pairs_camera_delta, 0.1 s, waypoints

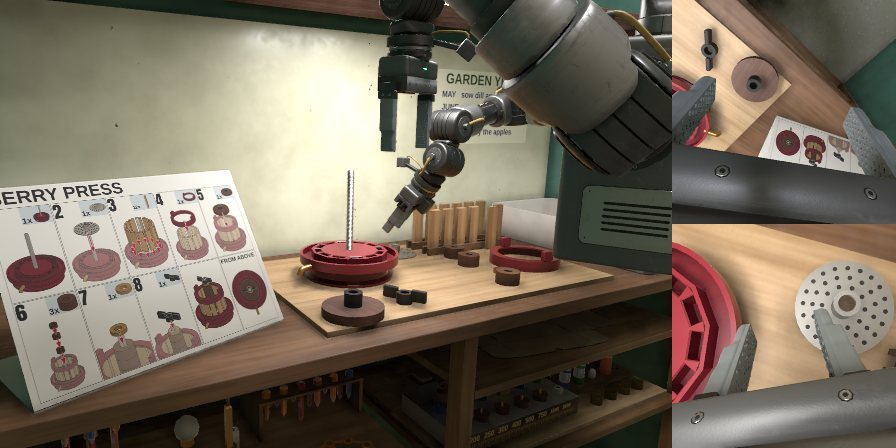R 143 2 1313, -50 72 48, 53 -19 83, 50. L 107 -125 804, -1 98 20, -54 16 -83, 110. Base. Camera 1169, 2 -98 -20

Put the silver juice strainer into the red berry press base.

R: position x=+18 y=+18 z=+50 rotation rx=+2.3 ry=+10.9 rz=+6.9 | L: position x=-1 y=+1 z=+0 | base forward=+0 left=+0 turn_left=+0.0
